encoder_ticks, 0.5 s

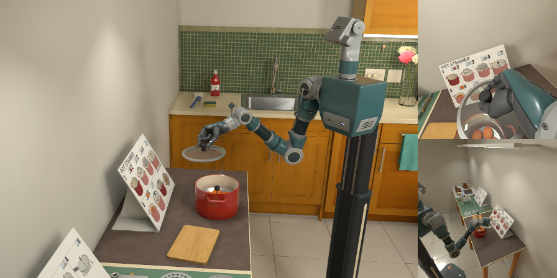R joints -1 13 27 127 19 -69 63, 513 -343 273, 70 40 -59, 50 -87 1, 15, tips 16 26 124, 15 68 125, 7 45 62, -10 43 56, -22 41 51. Torso joints 875. Base. Camera 1382 1098 912, -49 -80 -34, -85 52 2
2039,2197,2356,3488,2268,1265,2760,15,16,26,124,15,68,125,7,45,62,-10,43,56,-22,41,51,875,0,0,2048

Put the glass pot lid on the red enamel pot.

1972,2205,2251,3513,2322,1325,2739,0,20,65,106,23,28,105,7,45,62,-10,44,55,-21,41,51,875,0,0,2048
